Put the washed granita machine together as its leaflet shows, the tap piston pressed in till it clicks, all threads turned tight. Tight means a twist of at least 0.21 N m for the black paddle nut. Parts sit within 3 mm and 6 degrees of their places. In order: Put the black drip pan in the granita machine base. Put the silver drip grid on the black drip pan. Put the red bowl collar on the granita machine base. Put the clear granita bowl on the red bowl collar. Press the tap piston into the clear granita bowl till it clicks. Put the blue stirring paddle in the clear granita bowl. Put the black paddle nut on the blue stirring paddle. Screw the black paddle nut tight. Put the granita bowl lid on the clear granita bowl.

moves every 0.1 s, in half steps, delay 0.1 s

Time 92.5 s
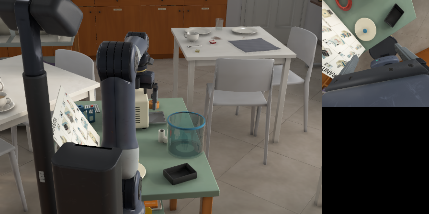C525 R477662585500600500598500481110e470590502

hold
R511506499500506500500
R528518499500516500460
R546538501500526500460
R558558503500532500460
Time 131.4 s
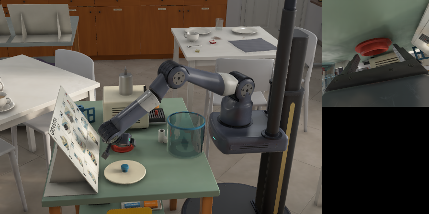C525 R458738651515564575402500519100e510652643

hold
R501498503500500500460
R501498503500500500460
R501498503500500500460
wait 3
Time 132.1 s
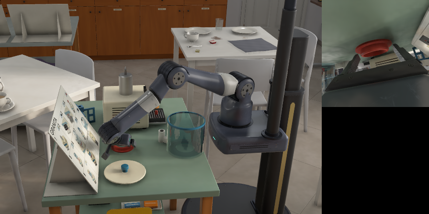C525 R458738651514564575402500519100e510652643

R502500501500500500460
R502500501500500500460
R502500501500500500490
R501500503500500500490
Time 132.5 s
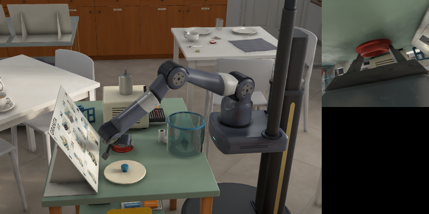C525 R458738651515564575402500519077e510652643

R501500503500500500490
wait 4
R501470503
R501436504
R501406511
R502396520
R500392530
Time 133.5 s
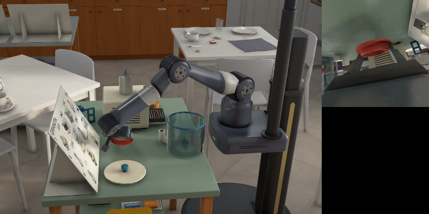C525 R458726652514564575402500519077e512645645

R502390539
R501396547
R501400553500498500500
R500402561
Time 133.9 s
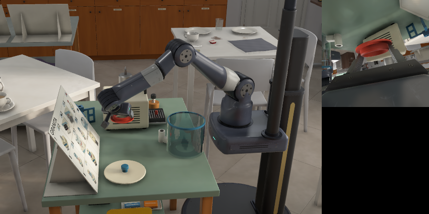C525 R457706658514564575402500519077e517630651

R502404568
R500410574
R500416576502498501500
R500418580
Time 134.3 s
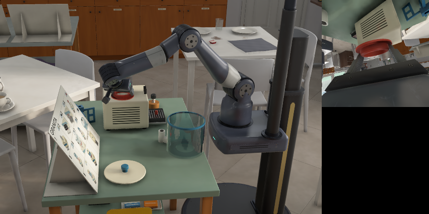C525 R457683674514565575402500518077e523619661

R501422583500498500500
R501426585500498500500
R501430589502498501500
R501440596502498501500
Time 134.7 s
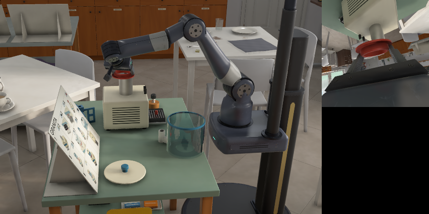C525 R457666691512565575401500516077e529611670

R501460596500496500500
R500512576
R500560551
R500576523
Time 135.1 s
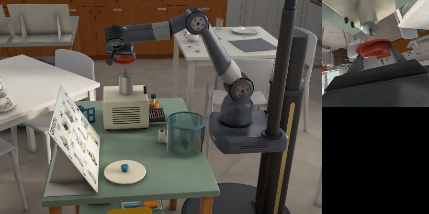C525 R457658709511565575401500514077e533607679

R502562507
R503534499
hold
hold
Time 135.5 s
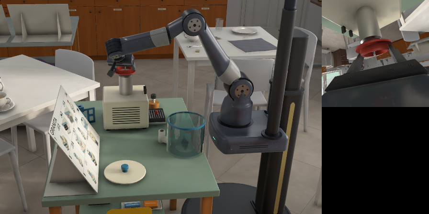C525 R456672713511564576401500514077e530608679

hold
R502500501
R504502501
R506506502
R506508502
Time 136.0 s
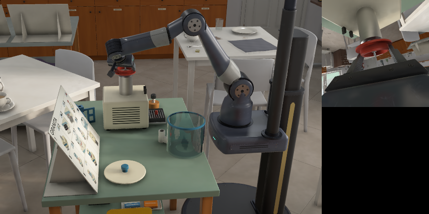C525 R457673713511565576401500514077e530608679

R504508501
R502508501
R502510501
R502510501
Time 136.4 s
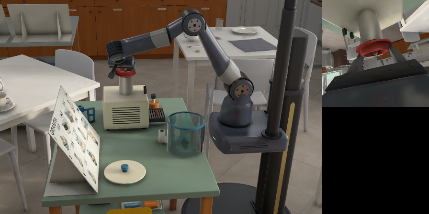C525 R457675713511565576401500514077e530609679

R502508501
R502508501
R502510501
R502510501
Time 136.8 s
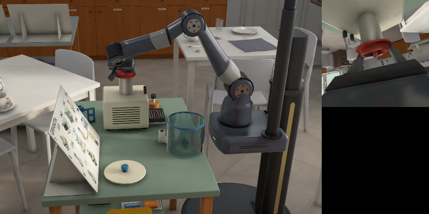C525 R457677713511565576401500514077e529609679

R501508503
hold
R502500501
hold
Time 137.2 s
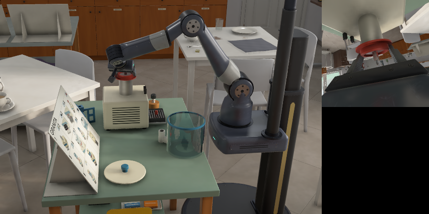C525 R457679713511564576401500514077e529610679

hold
R504516501
R504536501
R501548503
R502554501
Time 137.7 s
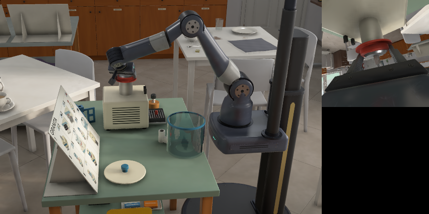C525 R457682713511565576401500514077e528610679

R502556501
R502554501
R502546501
R502534501
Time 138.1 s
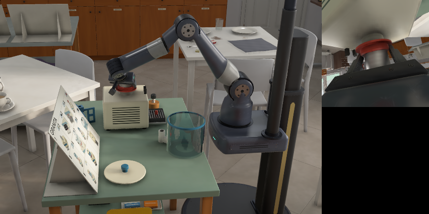C525 R457695713511564576401500514077e523614678

R502518501
hold
R502500501
hold
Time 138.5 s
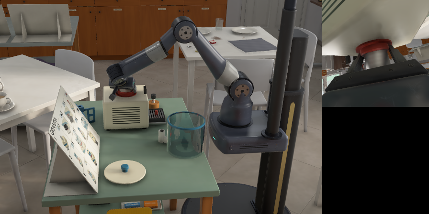C525 R457700713511564576401500514077e521616678

R502500501500500500516
hold
hold
hold
hold
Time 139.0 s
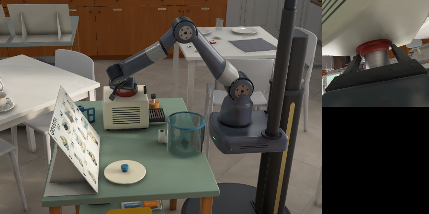C525 R457700713511564576401500514092e521616678

hold
R498482480
R496462461
R495440452
R499426453497502501460
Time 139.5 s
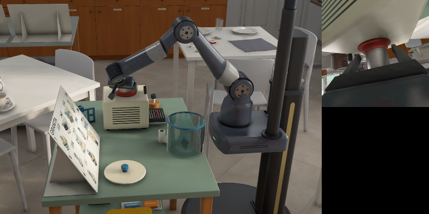C525 R457697709511564576401500514093e522615676

R512418458493500502460
R531416460487498502460
R551438450476498502460
R564466435469498504463
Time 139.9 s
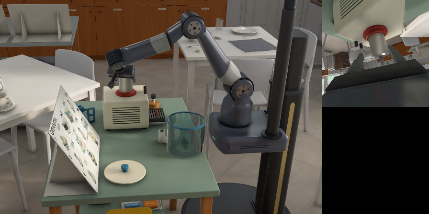C525 R459680699510568572401500514070e530609674

R571492427465498505500
R573510423465496505500
R573522423465496503500
R573528421463498502500
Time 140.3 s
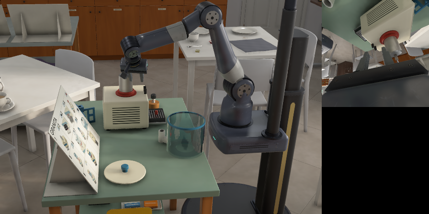C525 R471676686506582557401499512039e547599675

R570534425463498502500
R571538423463498502500
R570540425463496502500
R569540426465496503500
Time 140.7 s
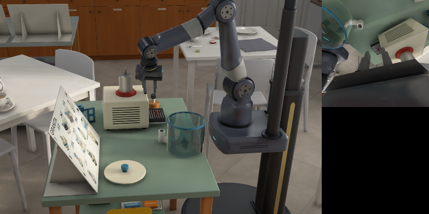C525 R487683669503594534400500509033e560594677

R567544428466498501500
R561548434468498502500
R543548453477498500500
R529542472485500501500
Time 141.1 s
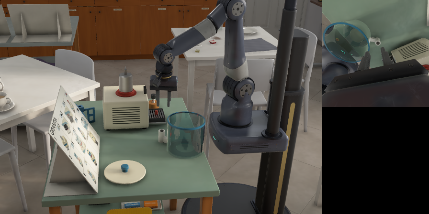C525 R503693651500600507400500506033e569592678

R513528487492500499500
hold
hold
hold
